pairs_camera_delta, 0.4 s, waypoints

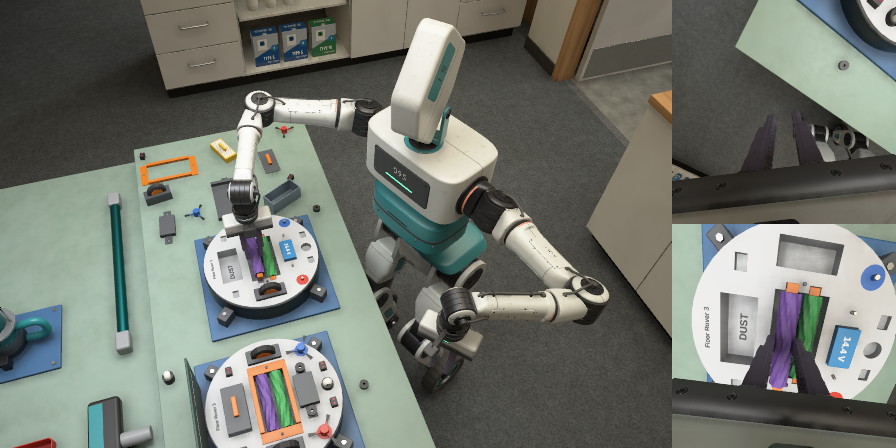R -240 84 1654, 1 64 77, 96 -23 18, 29. L 246 330 1328, 1 64 77, -86 -39 34, 25. Base. Camera 1440, -1 -64 -77

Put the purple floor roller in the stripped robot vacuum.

R: position x=+0 y=+9 z=+11 rotation rx=+0.0 ry=-0.1 rz=+0.0 grip=-29 | L: position x=+0 y=+0 z=+0 rotation rx=+0.0 ry=-0.1 rz=+0.1 | base forward=+0 left=+0 turn_left=+0.0
